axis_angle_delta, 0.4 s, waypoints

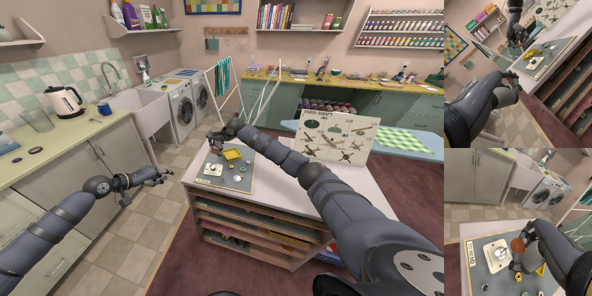R 674 -153 136, -3 12 -99, 97 25 0, 20, tips 17 23 107, 17 71 107, 6 45 64, -10 42 57, -22 41 52. L 585 113 99, 20 -29 -94, -54 77 -35, 0, tips 33 -78 95, 29 -109 121, 6 -40 64, -9 -37 59, -22 -37 54. Base. Head -17 40. Camera 131 -25 629, 73 -23 -64, -29 -96 0

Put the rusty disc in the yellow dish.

right position: 2.8 -4.5 -1.9; rotation: -0.01 0.01 -1.00 25.0; gripper: 0.5; thumb: 0.0 0.4 -0.1; index: 0.0 -0.4 -0.1; middle: 0.0 0.0 0.1; ring: 0.0 -0.1 0.0; little: 0.0 0.0 0.0
left position: 0.0 0.0 0.0; thumb: 0.0 -0.1 0.0; index: 0.0 0.0 0.1; middle: 0.0 0.0 0.0; ring: 0.0 0.0 0.0; little: 0.0 -0.1 0.0
base: 0.0 0.0 0.0
head: 0.1 0.0
